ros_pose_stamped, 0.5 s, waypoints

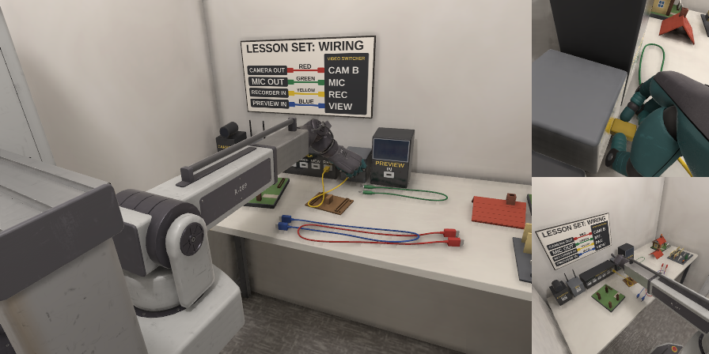R 830 -48 39, 47 10 -88, 11 -99 -6, 0, tips 15 33 105, 19 62 104, 7 32 71, -8 28 65, -17 31 57. Base. Camera -275 -492 596, 73 54 -43, 56 -82 -8
pose: {position: {x: 0.8300, y: -0.0484, z: 0.0387}, orientation: {x: -0.968, y: -0.044, z: -0.243, w: 0.042}}
gripper: {position: 0.0000}
thumb: {thumb_x: 0.0151, thumb_y: 0.0333, thumb_z: 0.1052}
index: {index_x: 0.0186, index_y: 0.0623, index_z: 0.1040}
middle: {middle_x: 0.0066, middle_y: 0.0320, middle_z: 0.0705}
ring: {ring_x: -0.0075, ring_y: 0.0283, ring_z: 0.0650}
little: {little_x: -0.0165, little_y: 0.0309, little_z: 0.0566}
base: {forward: 0.0000, left: 0.0000, turn_left: 0.000}

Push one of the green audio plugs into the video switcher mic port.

pose: {position: {x: 0.7873, y: -0.0574, z: 0.0860}, orientation: {x: -0.972, y: -0.056, z: -0.228, w: 0.033}}
gripper: {position: 0.0075}
thumb: {thumb_x: 0.0167, thumb_y: 0.0281, thumb_z: 0.1040}
index: {index_x: 0.0176, index_y: 0.0667, index_z: 0.1046}
middle: {middle_x: 0.0066, middle_y: 0.0339, middle_z: 0.0808}
ring: {ring_x: -0.0086, ring_y: 0.0299, ring_z: 0.0734}
little: {little_x: -0.0172, little_y: 0.0309, little_z: 0.0660}
